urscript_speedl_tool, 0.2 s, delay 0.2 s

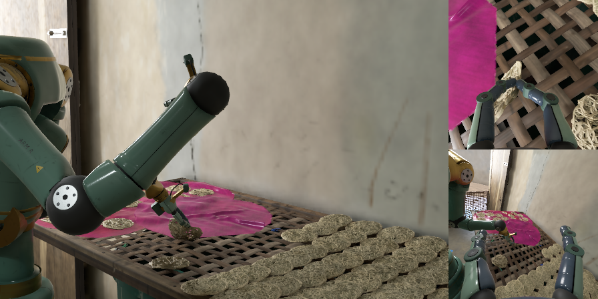R -55 71 1008, -18 7 98, 91 -36 19, 83, tips 0 -50 96, 0 49 97. L -83 416 1320, 61 77 20, 16 14 -98, 0, tips 0 -3 93, 0 -12 96. Camera 1240, 0 17 99, 100 -2 0

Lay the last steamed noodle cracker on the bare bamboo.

speedl(in_tool([0.000, 0.000, 0.000, 0.00, 0.00, 0.00]), a=5) # right
rq_move(0) # right
set_thumb([0.000, 0.000, 0.000]) # right
set_index([0.000, 0.000, 0.000]) # right
speedl(in_tool([-0.035, 0.066, 0.042, 0.00, 0.00, 0.00]), a=5) # left
rq_move(255) # left
set_thumb([0.000, 0.000, 0.000]) # left
set_index([0.000, 0.000, 0.000]) # left
